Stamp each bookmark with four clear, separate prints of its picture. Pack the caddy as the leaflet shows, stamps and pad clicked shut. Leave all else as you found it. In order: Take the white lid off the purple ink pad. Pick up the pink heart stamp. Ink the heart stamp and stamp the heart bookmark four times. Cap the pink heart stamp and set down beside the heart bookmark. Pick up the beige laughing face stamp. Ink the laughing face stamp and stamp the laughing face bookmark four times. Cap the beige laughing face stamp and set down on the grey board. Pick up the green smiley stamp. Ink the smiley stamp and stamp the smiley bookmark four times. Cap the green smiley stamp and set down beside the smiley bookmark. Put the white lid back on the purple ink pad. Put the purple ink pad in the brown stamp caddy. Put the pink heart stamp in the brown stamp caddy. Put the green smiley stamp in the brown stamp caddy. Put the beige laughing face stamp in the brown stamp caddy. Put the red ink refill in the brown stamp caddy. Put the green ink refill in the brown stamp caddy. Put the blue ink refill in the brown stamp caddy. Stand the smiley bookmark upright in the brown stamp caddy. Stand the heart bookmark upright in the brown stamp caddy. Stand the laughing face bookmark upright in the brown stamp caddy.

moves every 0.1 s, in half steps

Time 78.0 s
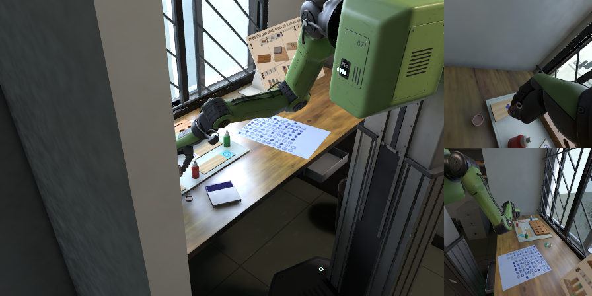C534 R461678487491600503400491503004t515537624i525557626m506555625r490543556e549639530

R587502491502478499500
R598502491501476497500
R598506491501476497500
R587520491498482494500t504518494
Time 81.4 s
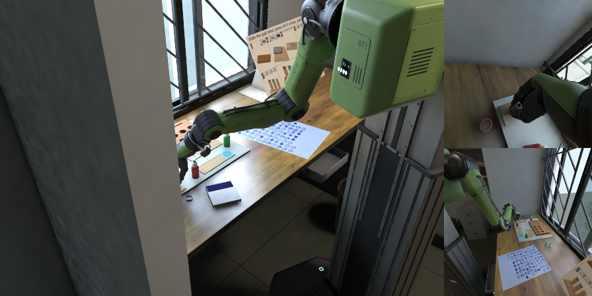C534 R456687484497600501400497506004t515537624i525556626m506555625r490543556e545643521

R501502502
R501492502500502500500
R503484501500504500500
R507476497
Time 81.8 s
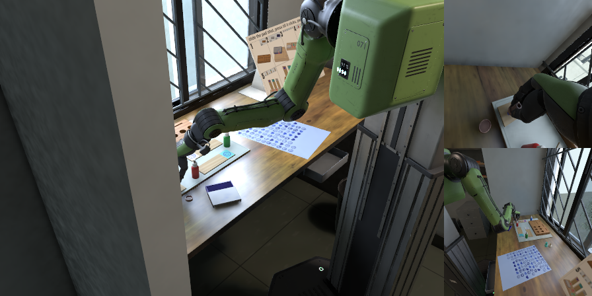C534 R456685484497600501400497508004t515537624i525557626m506555625r490543556e545643522

R515480488500496500500
R522490480500490500500
R532496468500484500500
R540496460500480500500
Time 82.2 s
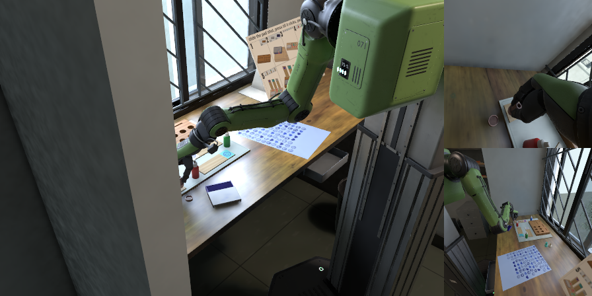C534 R462683479497600501400497500004t515537624i525557626m506555625r490543556e548643521

R539496463500482500500
R531496470500486500500
R517498483
hold
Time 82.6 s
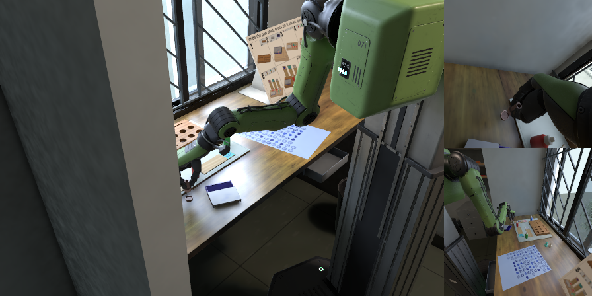C534 R467682474497600500400497491004t515537624i525557626m506555625r490543556e553645518

R501500497
R501500497500500500500
hold
hold
hold
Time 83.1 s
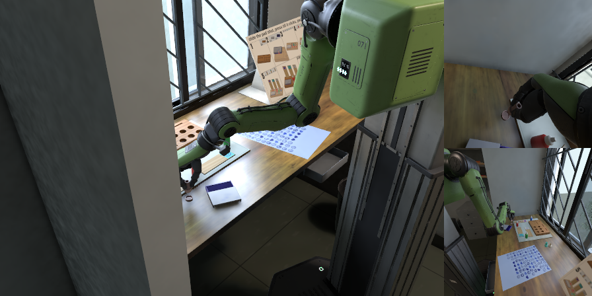C534 R467682474497600500400497491004t515537624i525557626m506555625r490543556e554645518

R497506499504508488500
R495510498507516474500
R491512495508520467500
R491514495508520467500
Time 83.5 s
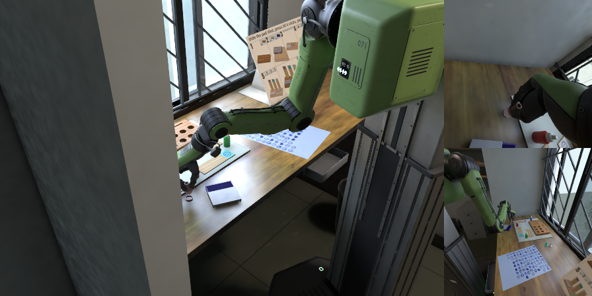C534 R467684474512599503401512501004t515537624i525557626m506555625r490543556e547646511

R493516498508516471500
R493520498507512476500
R494516500505506485500
R496510500
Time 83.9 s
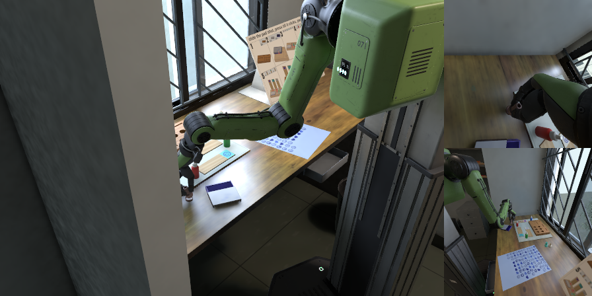C534 R466687473529596506405528510004t515537624i525557626m506555625r490543556e539647504

R496506500
R496504500
R497502499497496510500
R500502500495490519500
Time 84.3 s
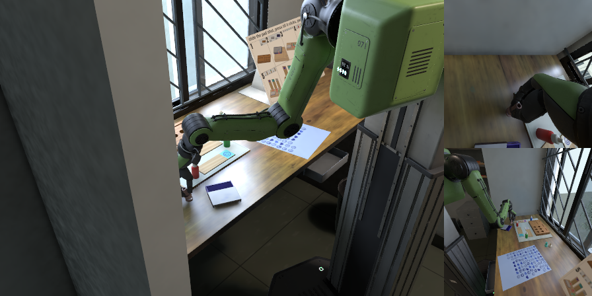C534 R465688473527596506404527509004t515537624i525556626m506555625r490543556e539647504

R505502502493486526500
R508502503492482529500
R510504503492480529500
R510504503494480528500
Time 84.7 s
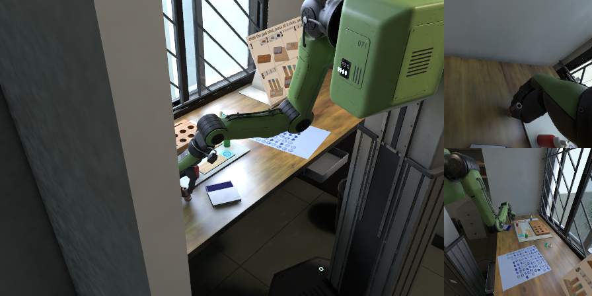C534 R465689474508600503400508496004t515537624i525556626m506555625r490543556e549646511

R509504501494482524500
R507504502497486519500
R504504500497492510500
R504504500
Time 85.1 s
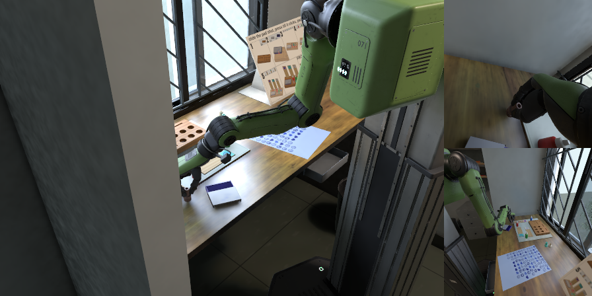C534 R466689474495600500401495486004t515537624i525556626m506555625r490543556e555645517

R504506500500498500500
R504508500
R500506500
R499508498
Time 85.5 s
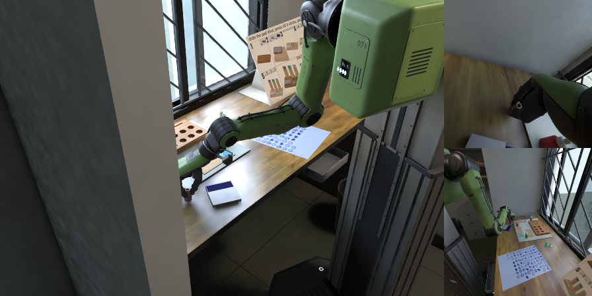C534 R467690474494600500401495485004t515537624i525557626m506555625r490543556e556645517

R497508499
hold
hold
R500502500
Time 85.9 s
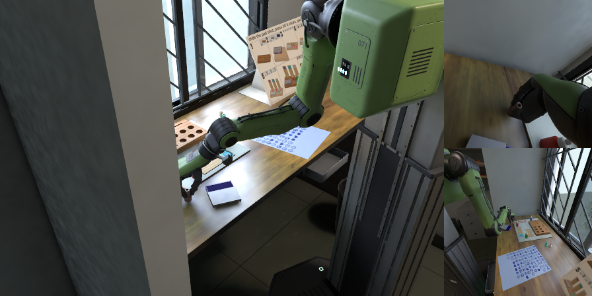C534 R467690474494600500401494485004t515537624i525556626m506555625r490543556e556645517

R501500502t504514496i497490497m500497499
R499500503t501505499i499496499m500499500
R498500501t500499500i500501500m500501500
Rt500498500i500502500m500502500
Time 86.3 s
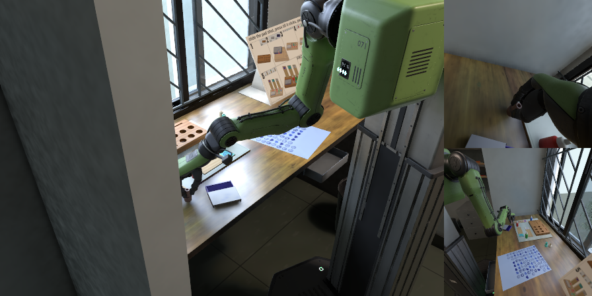C534 R467690474494600500401495485005t515536625i525557626m506555625r490543556e556645517

R500500500t500497499i500503499m500503499
Rt500496500i500504500m500504500
Rt500489500i499512499m500514500r500498504
Rt500488500i499512500m500514501r500499505
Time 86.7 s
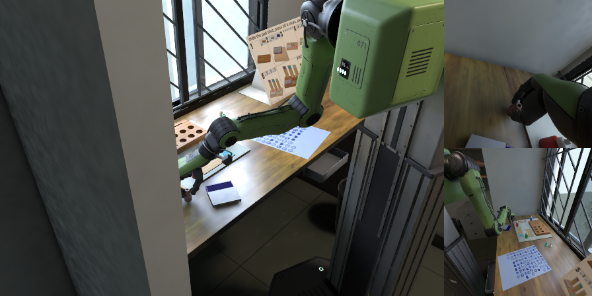C534 R467690474495600500401495486018t515530625i525564626m506562625r490542556e556645517

Rr500499505
Ri499503500r500499506
Rm501501500r500499505
Rr500499504
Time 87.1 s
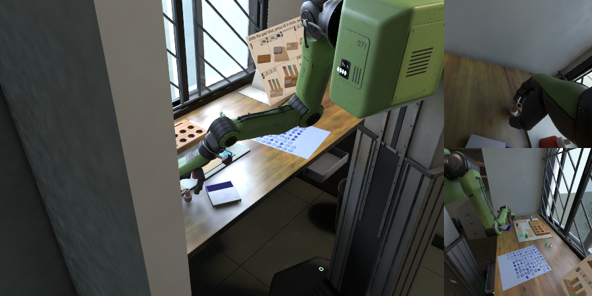C534 R467690474495600500401495486036t515522624i524572626m506572625r490541563e556645517

hold
hold
R500478500500502500500
R500452500500506500500
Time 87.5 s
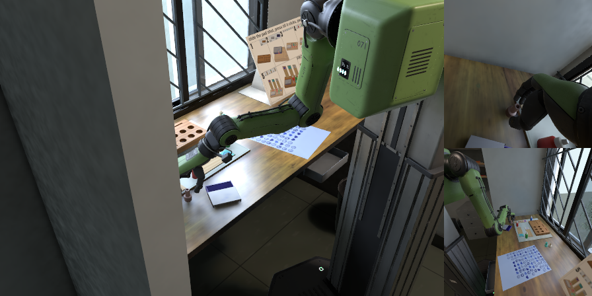C534 R467687474494600500401495487036t514521624i524572625m507572625r490540566e556645517

R500428500500508500500
R500418500500510500500
R500418500502510499500
R500430500501510497500
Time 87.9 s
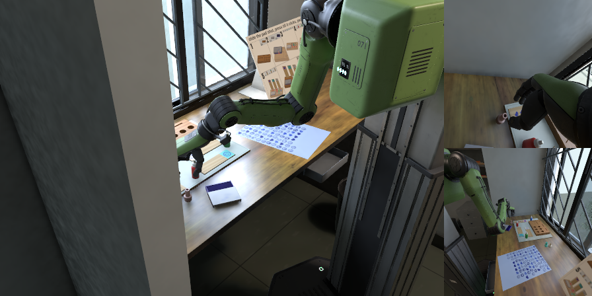C534 R467671474495600501400495493036t514521624i524572625m507572625r490540566e551644519

R499458498
R499484498500502500500
hold
hold
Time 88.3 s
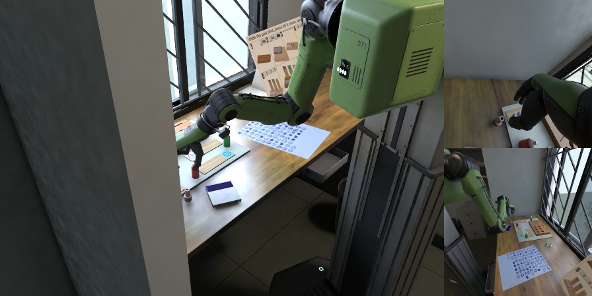C534 R467667474495600501400495495036t514521624i524572625m507572625r490540566e549644518

B500500499
B500500495
B500500488
B500500478
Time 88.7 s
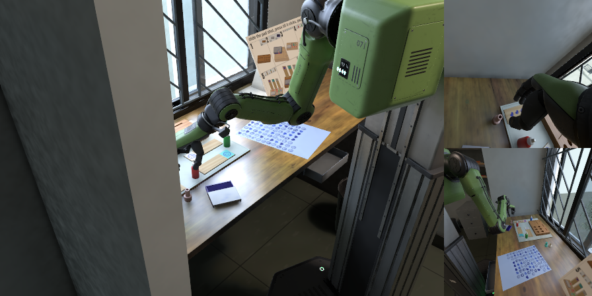C534 R467667476495600501400495497036t514521624i524572625m507572625r490540566e549644519

R501500502 B500500469
B500500460
R501500502500502500500 B500500452
B500500445
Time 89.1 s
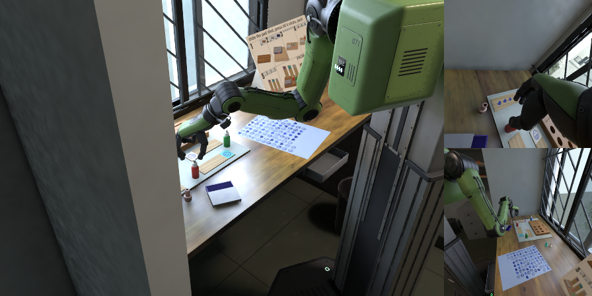C534 R470667491495600501401495510036t514521624i524572625m507572625r490540566e556644523

R501500502 B500500438
B500500432
B500500426
B500500422
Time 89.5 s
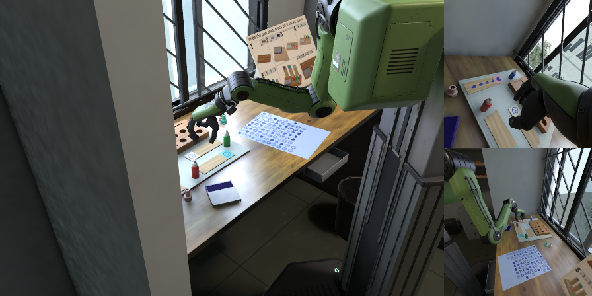C534 R479667515496600502405495529036t514521624i524572625m507572625r490540566e569644529

B500500418
B500500415
B500500413
B500500412
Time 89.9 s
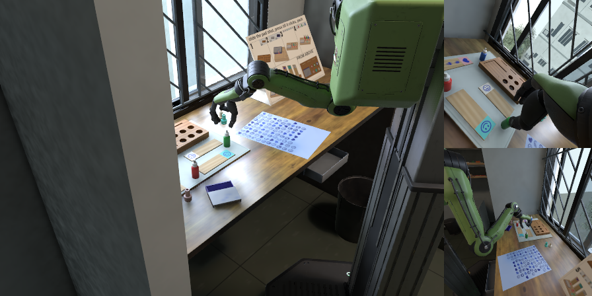C534 R496667540496600503414495551036t514521624i524572625m507572625r490540566e587644532

B500500413
B500500414
B500500417
B500500420
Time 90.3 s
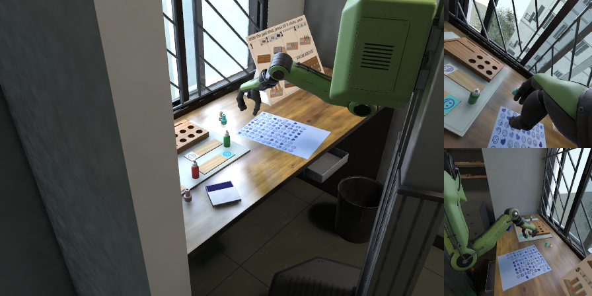C534 R518667560497600504429495571036t514521624i524572625m507572625r490540566e605644531

B500500424
B500500429
B500500435
B500500442
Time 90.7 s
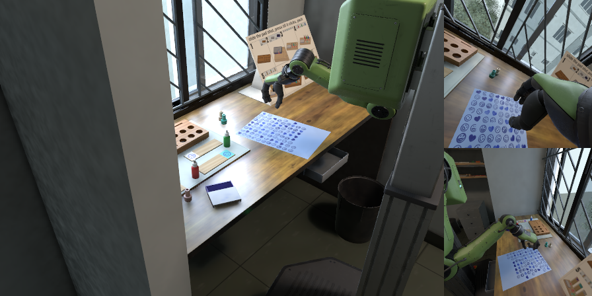C534 R540667573498600505445495583036t514521624i524572625m507572625r490540566e619644526

B500500449
B500500457
B500500465
B500500474
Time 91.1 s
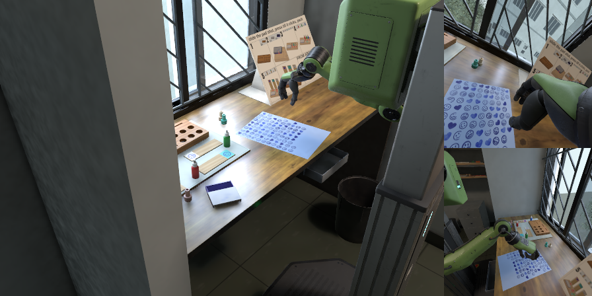C534 R554667578498600505455495589036t514521624i524572625m507572625r490540566e628644522

R497500499 B500500483
hold
hold
hold
R500500500500500500500 B500500500
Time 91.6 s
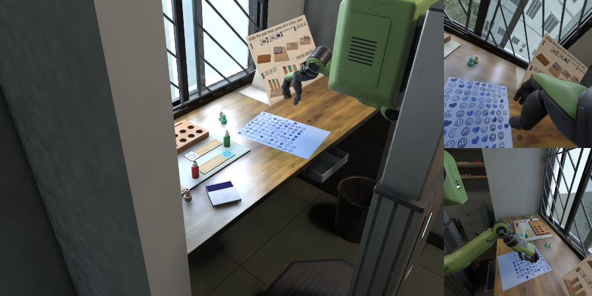C534 R556667579499600505457495590036t514521624i524572625m507572625r490540566e630644521

hold
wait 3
R472506505500492500500
R441512513499482498500
R412518518501476497500
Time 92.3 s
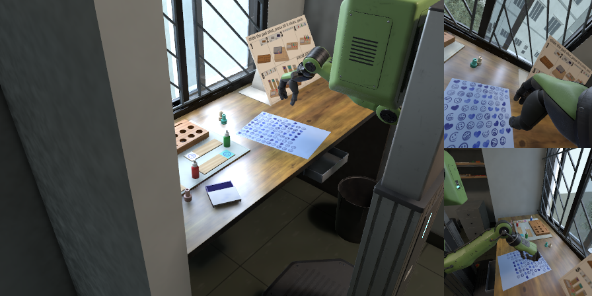C534 R551669580499600505452495587036t514521624i524572625m507572625r490540566e623646520

R399520521500472496500
R392522521500472496500
R390520522501472497500
R390522522501474497500
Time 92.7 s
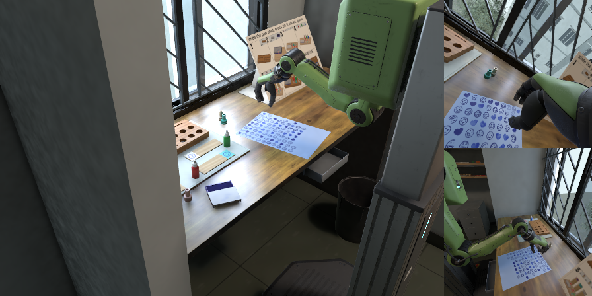C534 R530673584501600505435497576036t514521624i524572625m507572625r490540566e601647522

R390522522501474497500
R390522522501476497500
R392522519501478497500
R396520520501478497500
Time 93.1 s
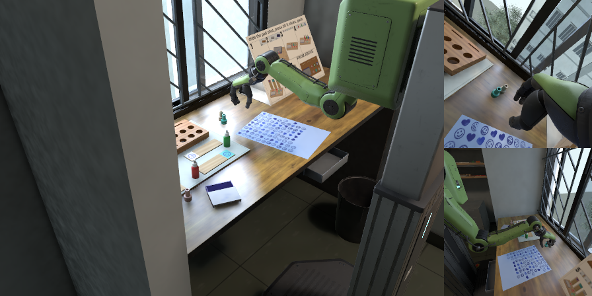C534 R508678589503600505423499564036t514521624i524572625m507572625r490540566e581642526

R402520519501480497500
R420516517502486499500
R444512510500492500500
R474506504500496500500
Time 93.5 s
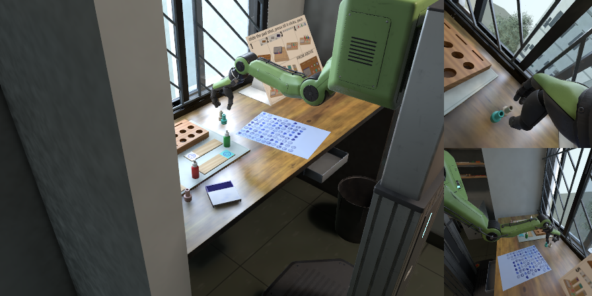C534 R491681592504600506416500555036t514521624i524572625m507572625r490540566e567634532

R492500501
hold
hold
hold
hold
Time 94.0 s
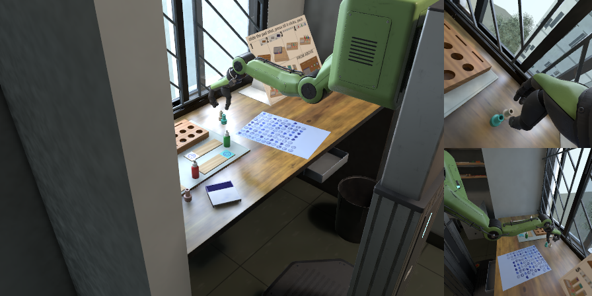C534 R490681592504600506416500554036t514521624i524572625m507572625r490540566e566633532

hold
R500518500
R501534502
R503542501
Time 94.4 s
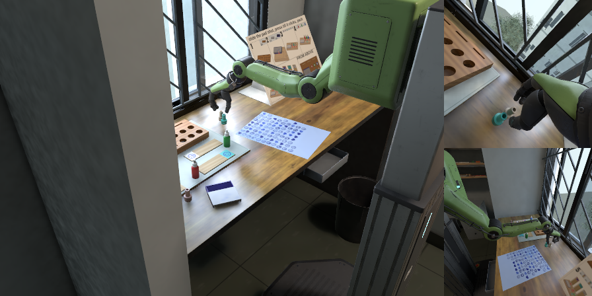C534 R490685592504600506416500554036t514521624i524572625m507572625r490540566e566633533

R501534502
R500520500
R500506500
hold
Rt501504500i500496500m500495500
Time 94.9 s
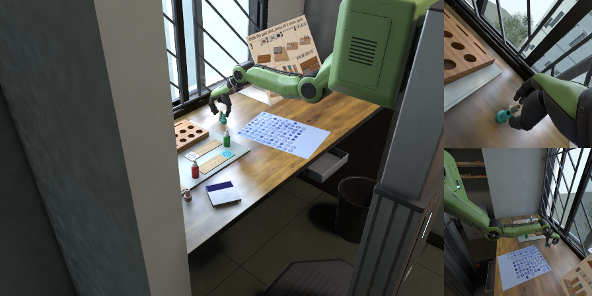C534 R490689593504600506416500555036t515521624i524572625m507572625r490540566e566633533

Rt501505500i500495500
Rt500505500i500495500m500495500
Rt500504500i500495500m500495500
Rt500504500i500495500m500495500
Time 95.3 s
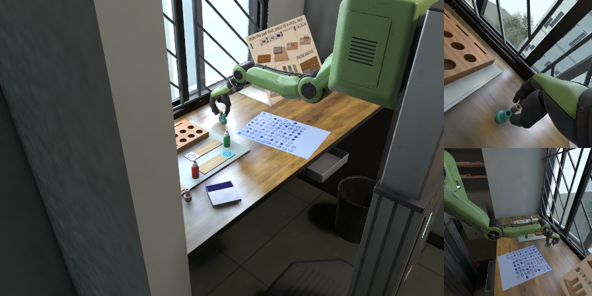C534 R490689593504600506416500555023t515527624i524565626m507565626r490540566e566633533

Rt500504500i500495500m500495500
Rt500504500i500495500m500494500
Rt500504500i500495500m500494500
Rt500504500i500494500m500494500
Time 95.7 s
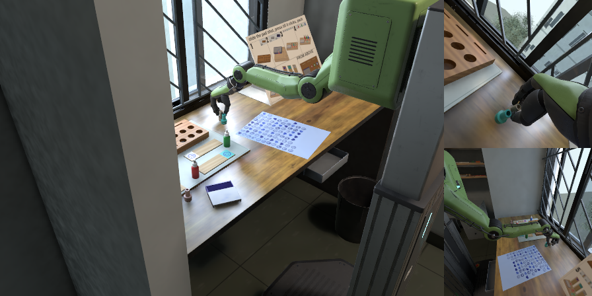C534 R490689593504600506416500555011t515532624i524559626m507558626r490540566e566633533

Rt500504500i500494500m500494500
Rt499500500i500497500m500494500
Rt500504499i499497499m499498499
Rt501511497i499495498m499497498r500500498
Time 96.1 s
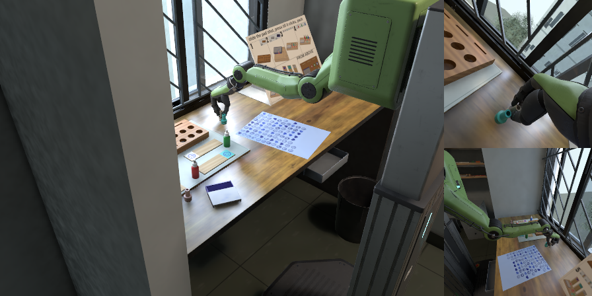C534 R490689593504600506416500555008t515532625i524556626m506554626r490540566e566633533

Rt502515496i499494498m499497497r500500497
Rr500500497
Rt501513496i498492497m500495497r500500497
Ri498491497m500495498r500500497
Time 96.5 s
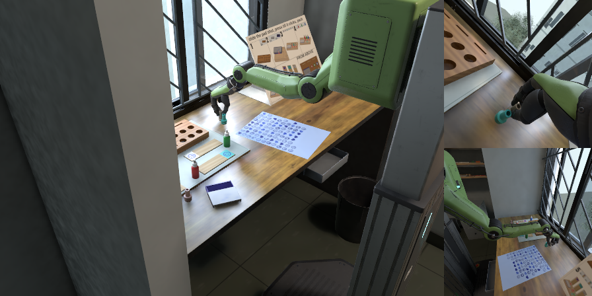C534 R490689593504600506416500555005t515535624i524557626m506554625r490540562e566633533

Rr500500497
hold
R501496502r500501497
R503472501
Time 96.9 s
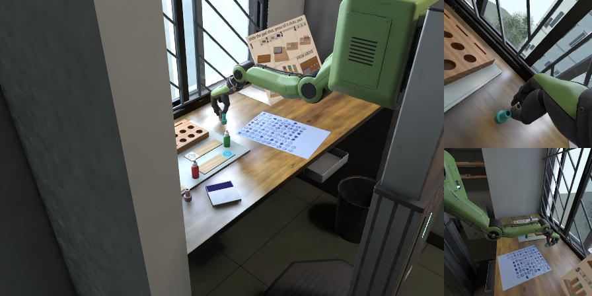C534 R490689593504600506416500555005t515535624i525556626m506553625r490541558e566633533

R509448501500502500500
R529444497501506502500r500501498
R555460493499512503500i497490496
R584478490499518503500t502514495m500494498r500501499
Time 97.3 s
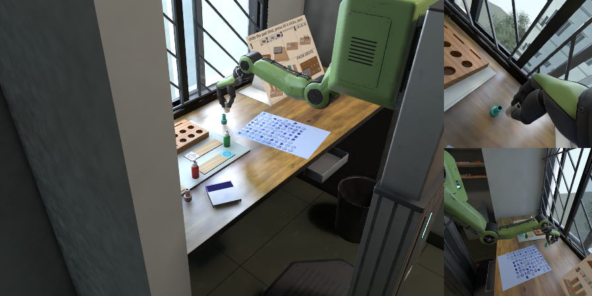C534 R498679592503600506420499559005t515535624i524556626m506553625r490542556e571637531

R604490491499522503500t502516494i497489495m500494497r500501499
R612498490499524503500t502517494
R614498489499526503500
R614498489499528503500
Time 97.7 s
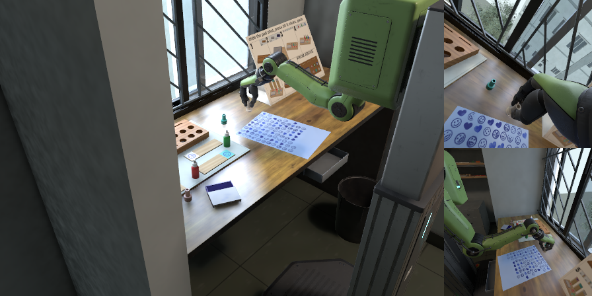C534 R521678589501600505431497573005t515535624i524556625m506553625r490543555e590645525

R614498489500530504500
R615498491500530504500
R612498490499530503500
R600496491499526503500
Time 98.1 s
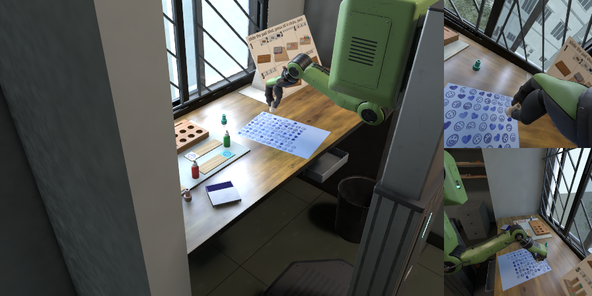C534 R543677587499600505448496585005t515535624i524556625m506553625r490543555e613647523

R583496493500522500500
R550498495500512500500
Rt502512496i498491497m500497499
hold
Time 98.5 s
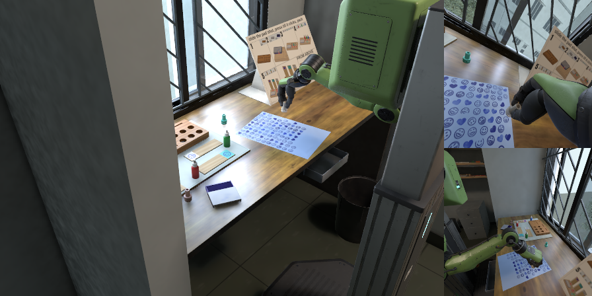C534 R552677586499600505455495589005t515535624i525557626m507553625r490543555e625645522

hold
hold
hold
B498500506
B494500516
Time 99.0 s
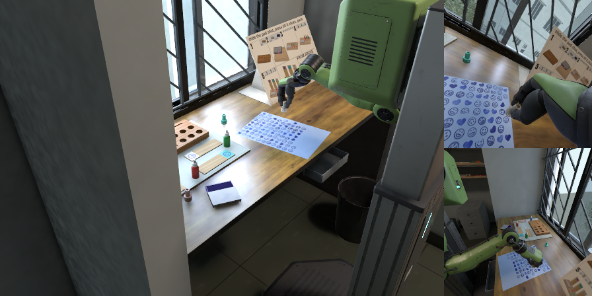C534 R552677586499600505455495589005t515535624i525557626m507553625r490543555e624645523

R500500500 B490500529
R499498498 B486499541
B483499553
B479499561
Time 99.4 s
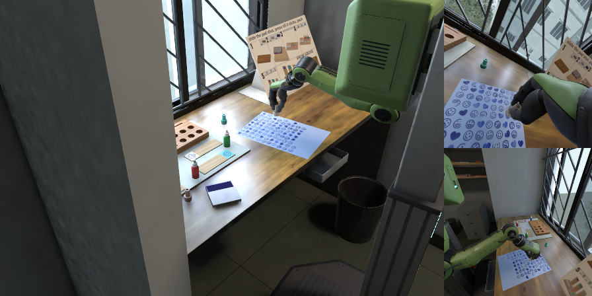C534 R542677578499600505445495583005t515535624i525557626m507553625r490543555e621645522

B476499568
R500500500 B474498575
B473498581
R497500499 B472498582
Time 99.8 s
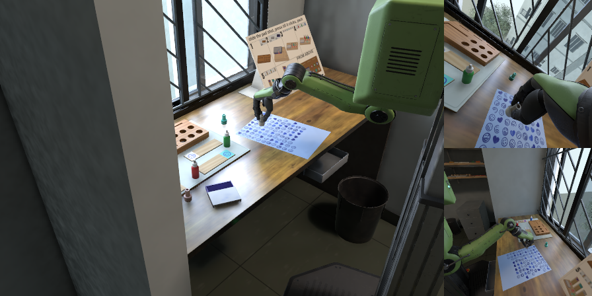C534 R526677559498600504429495570005t515535624i525557626m507553625r490543555e615645521

B472498581
B472498581
B474498578
B475498572
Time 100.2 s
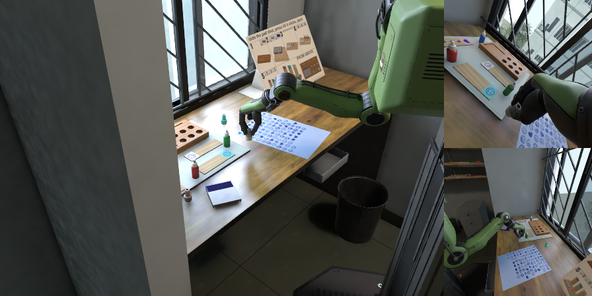C534 R514677535497600504415495552005t515535624i525557626m507553625r490543555e609645518

R500500500 B478498565
Ri497490496 B481499556
B484499546
R501502502 B487499535
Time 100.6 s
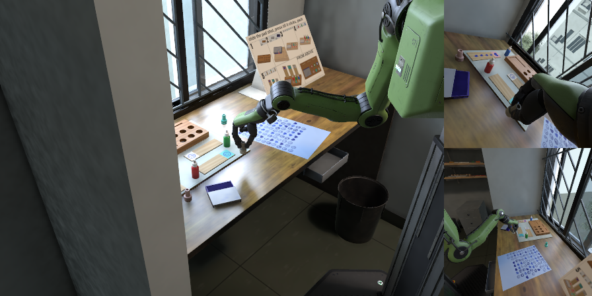C534 R509677516496600503407495537005t515535624i524556626m507553625r490543555e605645516

B492499524
B496499511
R500500500
hold
